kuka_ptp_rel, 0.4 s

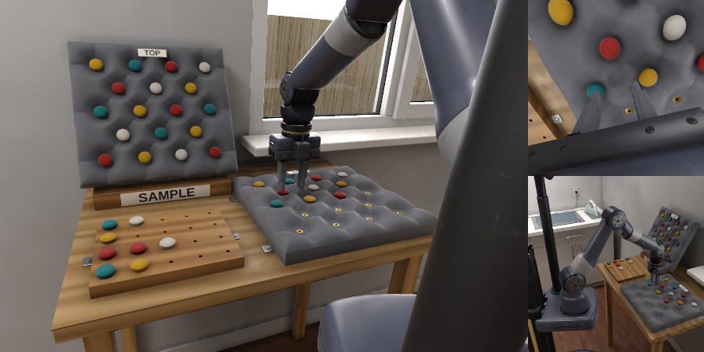R joints -22 44 80 0 55 1, 517 187 57, 1 0 -100, 36 -93 0, 41. Torso joints 542. Base. Camera -195 273 359, 93 -2 -37, -1 -100 5

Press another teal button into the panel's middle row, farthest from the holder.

PTP_REL {A1 -10.65, A2 1.92, A3 -3.58, A4 -0.09, A5 1.64, A6 10.70}
